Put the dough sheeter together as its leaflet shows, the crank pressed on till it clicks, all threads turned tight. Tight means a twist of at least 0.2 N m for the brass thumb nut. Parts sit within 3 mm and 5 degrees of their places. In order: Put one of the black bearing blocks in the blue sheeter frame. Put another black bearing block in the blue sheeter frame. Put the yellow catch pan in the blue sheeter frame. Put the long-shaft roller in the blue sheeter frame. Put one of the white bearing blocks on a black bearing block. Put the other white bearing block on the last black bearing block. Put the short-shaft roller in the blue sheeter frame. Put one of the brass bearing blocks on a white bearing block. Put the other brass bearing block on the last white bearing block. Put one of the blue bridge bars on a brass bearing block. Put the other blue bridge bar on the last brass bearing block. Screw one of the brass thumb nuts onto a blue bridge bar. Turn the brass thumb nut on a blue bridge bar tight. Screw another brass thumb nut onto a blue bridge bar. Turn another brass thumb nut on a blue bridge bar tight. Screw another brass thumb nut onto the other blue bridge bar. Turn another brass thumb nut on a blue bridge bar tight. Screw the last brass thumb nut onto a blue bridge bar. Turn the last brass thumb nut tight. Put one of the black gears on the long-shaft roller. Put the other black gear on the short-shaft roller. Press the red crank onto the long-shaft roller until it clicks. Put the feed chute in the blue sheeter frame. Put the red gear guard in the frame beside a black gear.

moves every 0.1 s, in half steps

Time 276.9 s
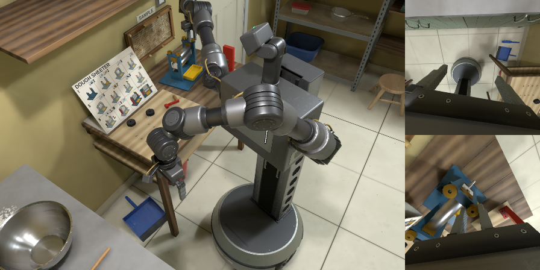C547 R471752679500600500590500544026e487673609 L462721397500600500435500576110e531637399

R499498498500606500500
R500498497500606500500
R500498497500606500500
R500498497500604500500
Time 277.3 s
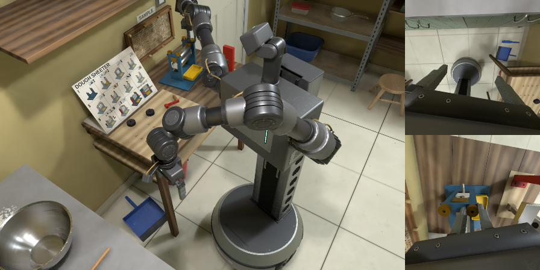C547 R471752679500600500595500468026e485679611 L462721397500600500435500576110e531637399

R500498497502606499500
R500498497502606499500
R499496498500606500500
R499496498501606502500e488518502
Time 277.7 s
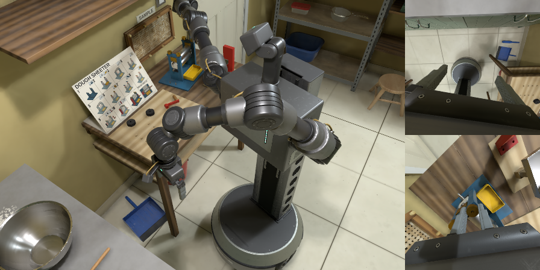C547 R471752679500600500546499411026e480686612 L462721397500600500435500576110e531637399

R499496498503606500500e498502501
R499496498500606500500e500498500
R499496498500606500500e500498500
R499496498501606502500e502496499
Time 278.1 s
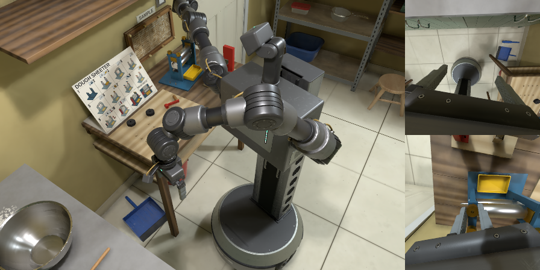C547 R471752679501600500470500405026e480687612 L462721397500600500435500576110e531637399

R499496498501606502500e500500500
R499496498500592500510e501500502
R499496498500516500507
R500496500500436500500
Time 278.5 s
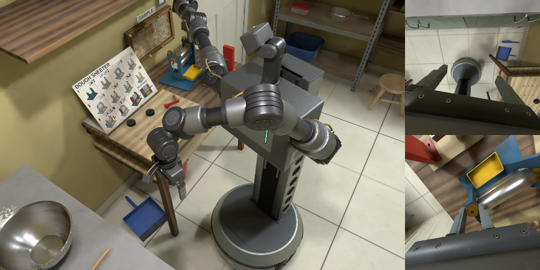C547 R471751679500600499426500432033e480686612 L462721397500600500435500576110e531637399

R501496502500396500500
R502500499500386500500
R500500500500386500500
R500498500500386500500
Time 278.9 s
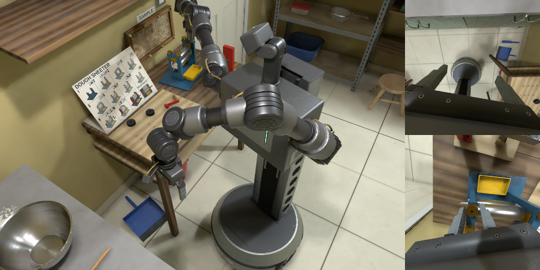C547 R471751679501600500496500400033e485678611 L462721397500600500435500576110e531637399

R500498500500386500500
R501498502498388501500
R500500500498388501500
R502500499500388500500
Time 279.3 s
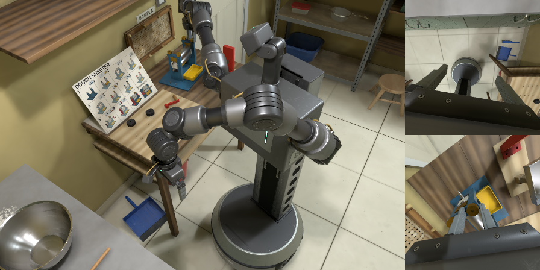C547 R471751679501600499571499429033e487673609 L462721397500600500435500576110e531637399

R502498499501388502500
R500498500500390500500
R500498500500388500500
R500500500498388501500
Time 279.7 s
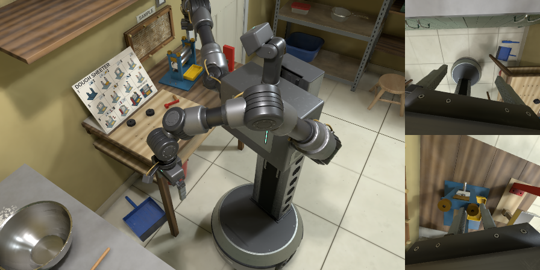C547 R471751679501600500600499504033e486670608 L462721397500600500435500576110e531637399

R501500502498388501500
R500500500500388500500
R500500500500388500500
R502498499500388500500e504498502
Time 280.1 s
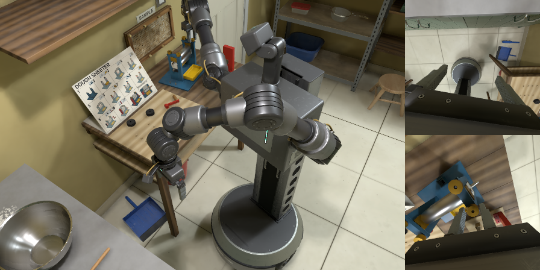C547 R471751679501600500565500576033e486670608 L462721397500600500435500576110e531637399

R502498499498388501500
R500500497498384501500
R500500500500384500500
R500500500500388500500e500500500
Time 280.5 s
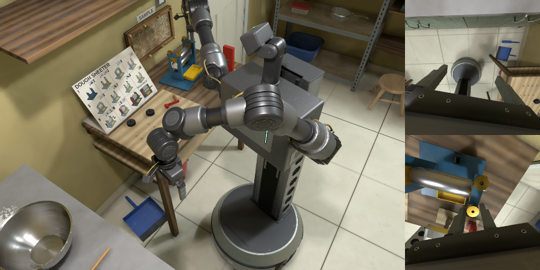C547 R471751679500600500489500599033e486670608 L462721397500600500435500576110e531637399

R500498500500388500500
R502498499500388500500e503498500
R503498500500388500500
R500500500499388498500e502500499
